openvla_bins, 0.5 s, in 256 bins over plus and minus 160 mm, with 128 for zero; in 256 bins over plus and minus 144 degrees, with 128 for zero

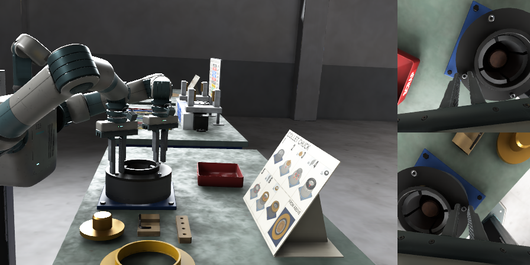R -274 125 1348, -5 98 20, -82 7 -57, 20. L -147 100 1505, -5 98 20, -79 8 -61, 20. Base. Camera 520, 5 -98 -20

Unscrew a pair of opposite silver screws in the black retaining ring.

128 130 128 127 137 130 7 128 129 128 128 137 130 8 128 128 128
